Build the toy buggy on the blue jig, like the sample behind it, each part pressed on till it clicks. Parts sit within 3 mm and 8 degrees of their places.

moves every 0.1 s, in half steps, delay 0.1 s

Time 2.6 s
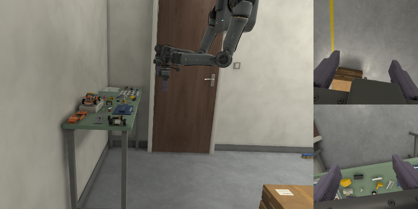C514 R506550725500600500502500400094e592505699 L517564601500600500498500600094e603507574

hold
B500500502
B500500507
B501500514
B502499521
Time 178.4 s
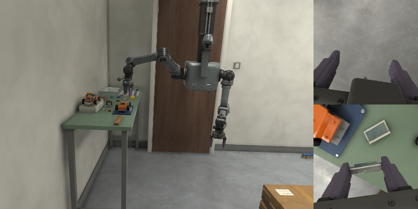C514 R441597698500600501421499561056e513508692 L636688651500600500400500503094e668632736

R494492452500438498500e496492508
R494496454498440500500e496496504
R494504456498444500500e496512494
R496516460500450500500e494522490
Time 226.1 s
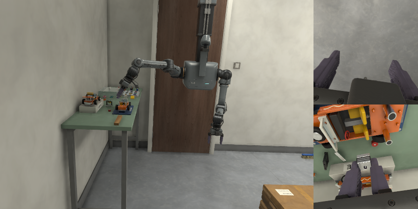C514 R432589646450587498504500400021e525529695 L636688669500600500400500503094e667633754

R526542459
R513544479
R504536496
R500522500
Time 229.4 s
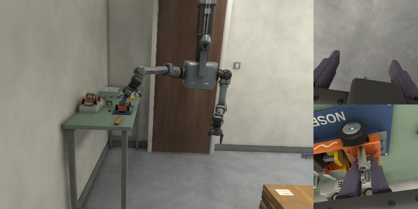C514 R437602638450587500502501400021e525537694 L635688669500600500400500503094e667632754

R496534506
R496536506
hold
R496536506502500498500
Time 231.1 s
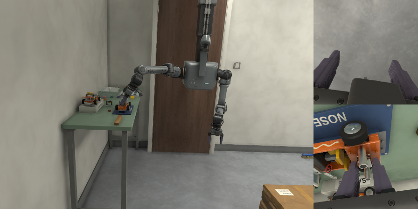C514 R439598638450586499503500400027e527535693 L636688669500600500400500503094e667633754

R520444501
R510438500
R504444500
R500466502
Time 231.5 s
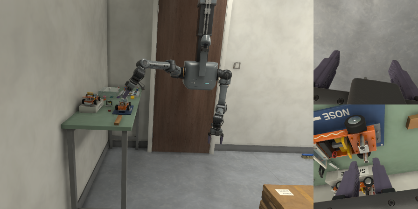C514 R442586638450586499503500400027e529528695 L636688669500600500400500503094e667633754

hold
hold
hold
hold
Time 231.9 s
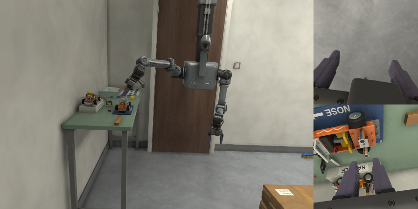C514 R442584638450586499503500400027e529527695 L636688669500600500400500503094e667633754

hold
B503500500
B510501500
B521501500
B532501500
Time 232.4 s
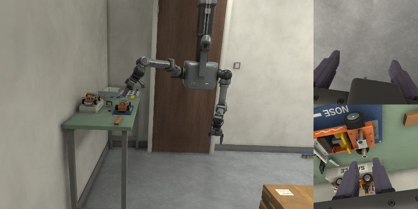C514 R442585635450586499502501400027e529527690 L636689666500600500400500503094e667633749

B541502499
B549503499
B556503500
B561503500
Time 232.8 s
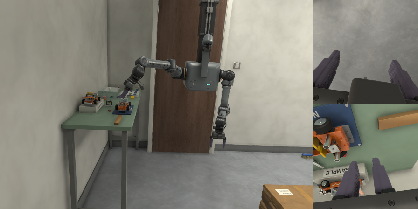C514 R443585613450586499502500400027e529527669 L636689644500600500400500503094e668633728

B564504499
B565504499
B564503500
B561503500
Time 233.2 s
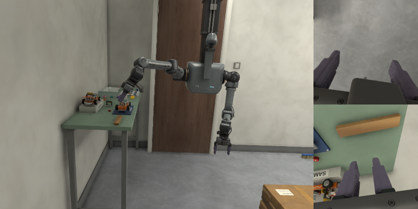C514 R443584584450586499502500400027e530527640 L637688614500600500400500503094e668633699

B556503499
B550503499
B542502500
B533502500
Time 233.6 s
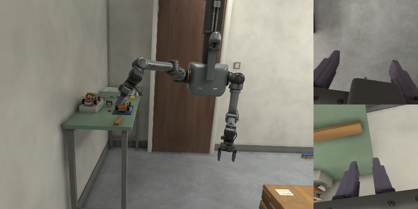C514 R443584561450586499502500400027e530527618 L637688591500600500400500503094e669633676

B523501500
B513501500
hold
hold
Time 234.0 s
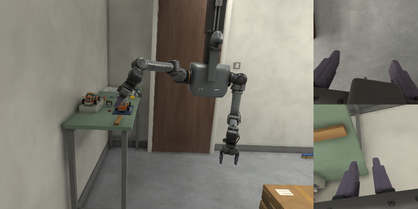C514 R443584554450586499502500400027e530527611 L637688584500600500400500503094e669633669

hold
hold
hold
hold
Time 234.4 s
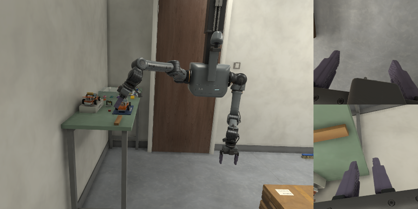C514 R443584555450586499502500400027e530527611 L637688585500600500400500503094e669633670

hold
hold
hold
hold
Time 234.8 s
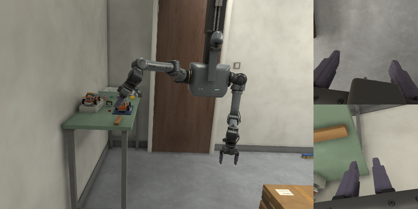C514 R443584555450586499502500400027e530527611 L637689585500600500400500503094e669633670

R491496522498504496500
R482496551496508490504
R474500575495510486500
R466506592495514484500
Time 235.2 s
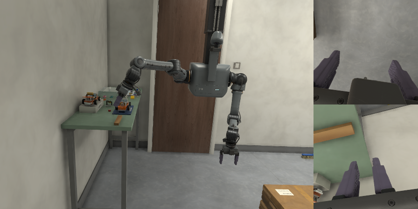C514 R440584565455589499497498400030e531524612 L637689585500600500400500503094e669633670

R463512604493516482500
R461516608493516480500
R459518610495518480500e453480524
R459520612495518480500e443480529
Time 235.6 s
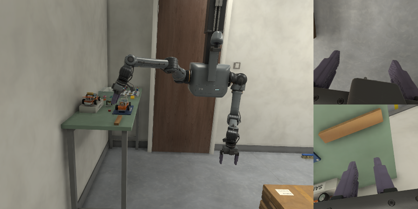C514 R432587589468595500483494402031e523521616 L637689585500600500400500503094e669633670

R461518610495518480500e438472539
R461518610497518480500e432472547
R461520610497518480500e426480554
R461520610497518480500e423478564
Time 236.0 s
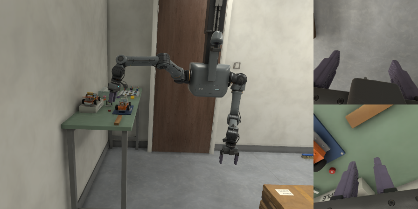C514 R423592614483599499469494405031e508515626 L637689585500600500400500503094e669633670

R463522606499518482500e423484570
R465524600499516482500
R468528586499514486500
R475530569501512488500e448510553
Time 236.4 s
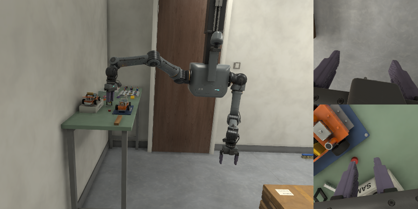C514 R416597636496600499457498410031e492515641 L637689585500600500400500503094e669633670

R486536543502508492500e466506538
R493538518e483510515
R498524506
R500508502
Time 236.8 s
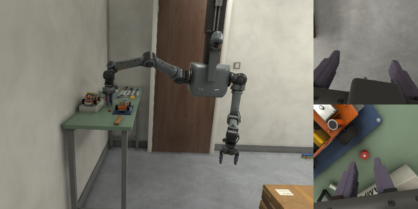C514 R414604642500600500454500411031e487517646 L637689585500600500400500503094e669633670

hold
hold
hold
R500516500
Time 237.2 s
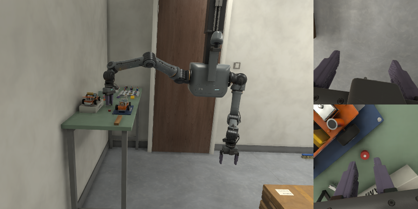C514 R413604642500600500454500411031e488517646 L637689585500600500400500503094e669633670

R502532500
R502540502500502500500
R500540500
R500534500
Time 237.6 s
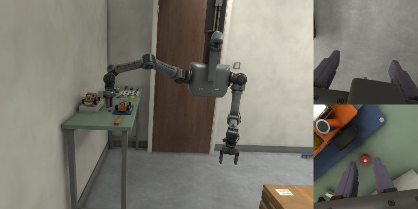C514 R414612642500600500453500412031e487521644 L637689585500600500400500503094e669633670

R500528500
R500524500
R500518500
R500508500
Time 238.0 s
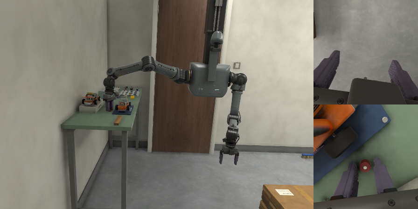C514 R414618642500600500453500412031e486524643 L637689585500600500400500503094e669633670

R500502500
R500500500500500500469
hold
hold
hold
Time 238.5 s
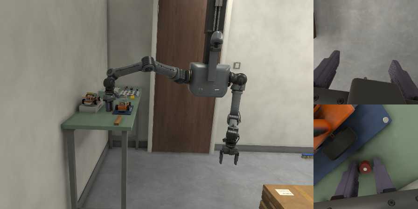C514 R414618642500600500453500412020e486524643 L637689585500600500400500503094e669633670

hold
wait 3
R500480500
R502456500
R508434498500494500500
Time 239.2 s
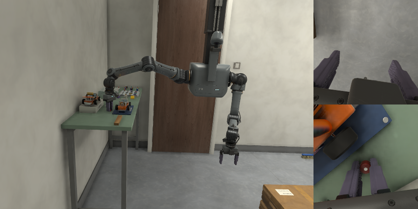C514 R414615642500600500453500412019e487522643 L637689585500600500400500503094e669633670

R520420497500488498500
R548418494500472498500e551446476
R576426490500456500500e576436460
R589438486500452500500e586436462
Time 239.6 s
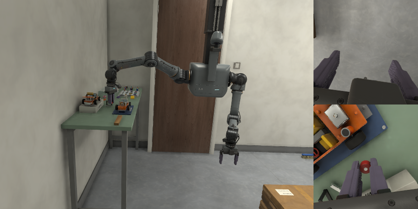C514 R421598641500600499468499405019e498509638 L637689585500600500400500503094e669633670

R588454488502454500500e582450466
R566488493502462500500e561482467
R544524494502472498500e533510468
R524540497502486498500
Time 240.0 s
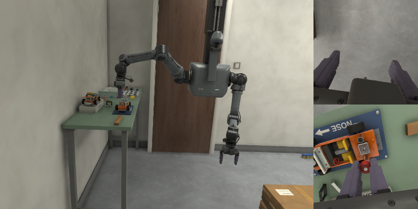C514 R438591638499600500499500400019e511505630 L637689585500600500400500503094e669633669

R508536498
R500522500
hold
hold
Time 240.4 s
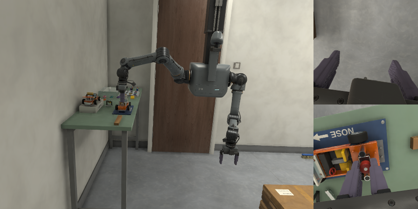C514 R440598638500600500503500400019e511507629 L637689585500600500400500503094e669632670

hold
R502502500
R502506500498500502500
R500508500
R500508500500500500500
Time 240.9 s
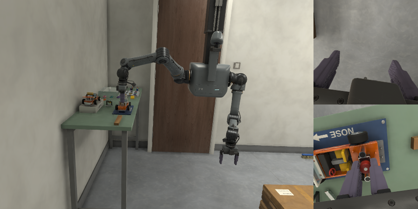C514 R440598638499600499503499400019e512508628 L637689585500600500400500503094e669633670

R500510500
R500510500
hold
hold
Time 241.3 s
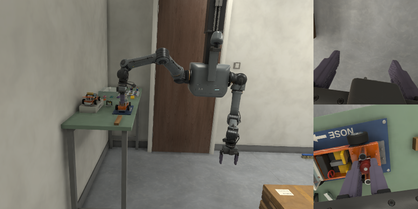C514 R440600638499600500503500400019e511509628 L637689585500600500400500503094e669632670

R502510500
R502518502
R504522502500502498500
R504526502
R504528502
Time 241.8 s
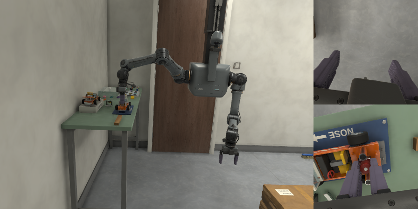C514 R440600638500600500502500400019e511509628 L636689585500600500400500503094e669632670

R504530502
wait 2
R504520502
R502512500500500500500
R502506500
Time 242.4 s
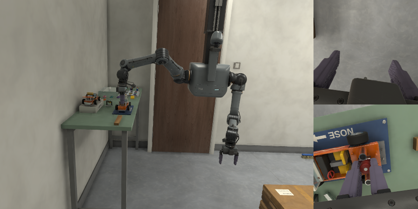C514 R440600638500600500502500400019e511509628 L637689585500600500400500503094e669633670

R500500500500500502510
R500500498500500500506
R500500498500500500500
hold
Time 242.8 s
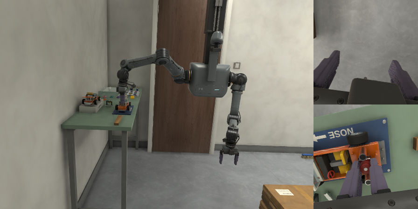C514 R440600638500600500502500400026e511509627 L637688585500600500400500503094e669633670

R500496500
R500474502
R496452506
R479444531502504508500e505472518
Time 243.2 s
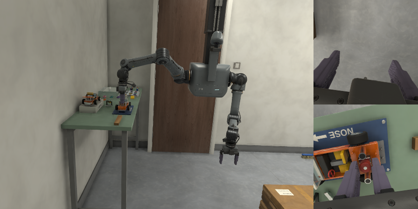C514 R440596638499600500502500400025e512506629 L637688585500600500400500503094e669633670

R461452560505510514540
R448472583507512518540
R439494597507514522540
R435506601507514524540
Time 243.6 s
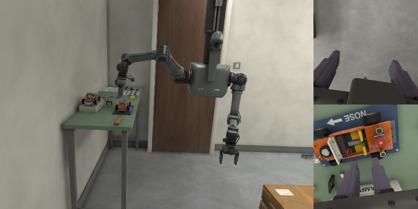C514 R430588653488599504495504400025e509506631 L637688585500600500400500503094e669633670

R437512603507514524540e464522510
R437514603507516526540e463522514
R435514601505516526540
R435514601505514526540
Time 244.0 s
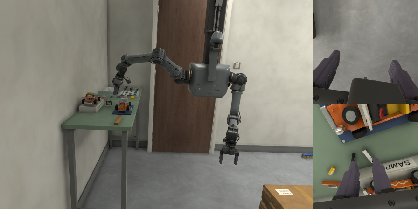C514 R416590676471595511482506402040e500511635 L637689585500600500400500503094e669633670

R437514599503514526540
R437514599503514526532
R437516599503512526500e452524540
R438520595503512524500e452524544
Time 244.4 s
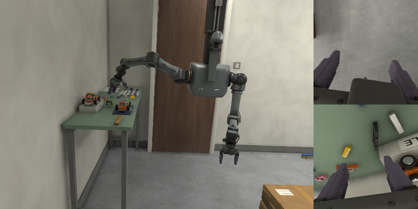C514 R402594699455588518471505405079e490517642 L637688585500600500400500503094e669633670

R442526587501510524500e454528546
R451532572501508520500
R459536556501506516500
R468538534500504510500
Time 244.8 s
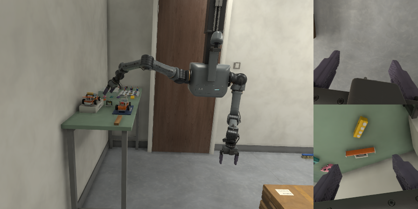C514 R391600717444579523463501407094e481523652 L637689585500600500400500503094e669633670

R477536517
R488522505
hold
R500502498
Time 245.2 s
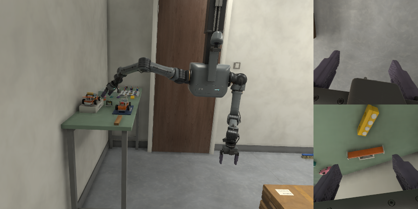C514 R387605721442578524462500407094e478527655 L637688585500600500400500503094e669633670

hold
R498502500
R490512504
R482524507
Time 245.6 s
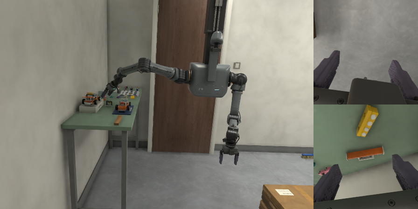C514 R386607721442578524462500407094e478527656 L637688585500600500400500503094e669633670

R476528509
R476530509
R478526509
R482524507
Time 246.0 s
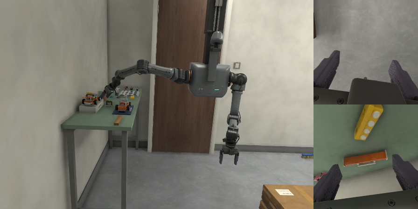C514 R381613723442578524462500407094e474532661 L637688585500600500400500503094e669633670

R488518507
R490514502
R494508500498502500500
hold
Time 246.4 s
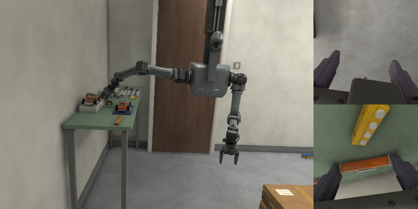C514 R378616724442578524462500408094e473534663 L637689585500600500400500503094e669633670

hold
R500500502500498500460
R500500500500498500460
R500500500500500500460
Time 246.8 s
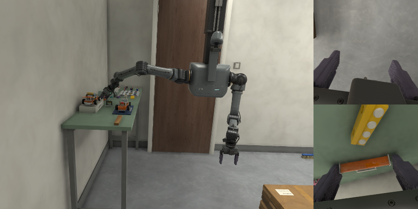C514 R378616724442578523462499407094e473534664 L637689585500600500400500503094e669633670

hold
R500500500500500500460
R502500500500500500490
R502500500500500500490
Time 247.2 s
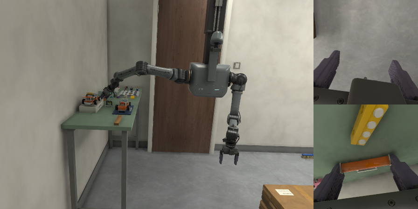C514 R379616724442578523462499407084e473534664 L637689585500600500400500503094e669633670

R500500500500500500490
hold
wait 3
R500480500e504486498
R502458498e506480494
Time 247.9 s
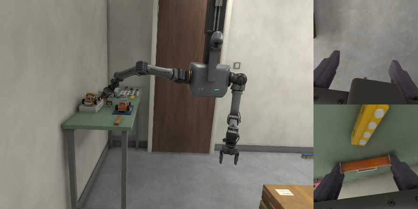C514 R379615724442578524462500408084e473532663 L637688585500600500400500503094e669633670

R505442488494502498500e512470489
R515432475488506497500
R534434450474512491500
R551446426461518488500
